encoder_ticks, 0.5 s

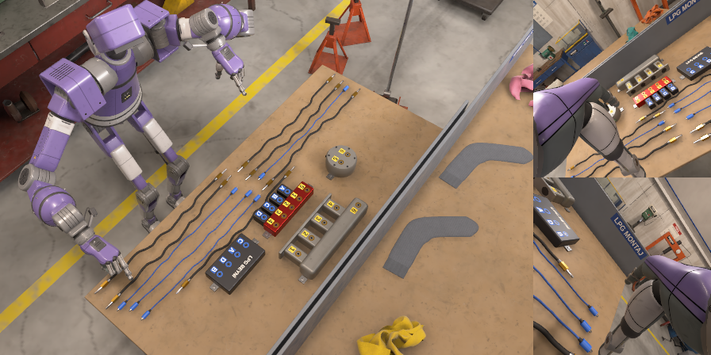R joints 35 58 12 94 58 -56 -19, 551 -506 157, 35 -22 -91, 93 21 31, 72, tips 15 -12 123, 15 105 124, 6 43 74, -10 40 66. L joints 118 43 -49 117 74 -114 61, 459 156 377, 0 0 -100, -100 0 0, 72, tips 15 12 123, 16 -105 124, 6 -43 74, -10 -41 66. Torso joints 445. Base. Camera 1335 -668 1639, -36 41 -84, 77 64 -3
2450,2708,2184,3117,2703,1409,1829,72,15,-12,123,15,105,124,6,43,74,-10,40,66,3385,2541,1491,3379,2894,746,2746,72,15,12,123,16,-105,124,6,-43,74,-10,-41,66,445,0,0,2048

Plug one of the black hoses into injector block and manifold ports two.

2422,2723,2243,3061,2757,1223,1907,71,15,-12,123,16,106,124,6,43,74,-10,40,67,3387,2540,1491,3378,2895,745,2746,72,15,12,123,16,-106,124,6,-43,74,-10,-41,66,444,0,0,2048
